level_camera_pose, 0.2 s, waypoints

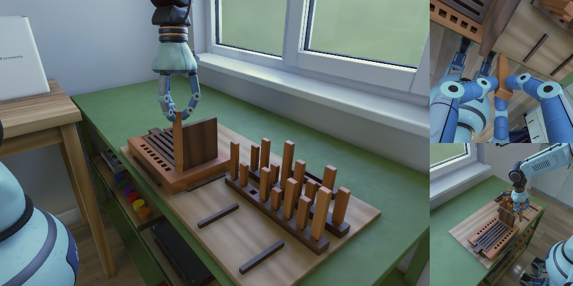R -91 237 580, -3 98 -22, 59 -16 -79, 13, tips 0 -13 145, 13 7 146, -13 7 146. Base. Camera 466, -1 47 88, 100 2 0
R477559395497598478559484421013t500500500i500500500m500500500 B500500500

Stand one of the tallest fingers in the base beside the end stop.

R465562410496596473559480421000t500502499i496497498m506498498 B499500500
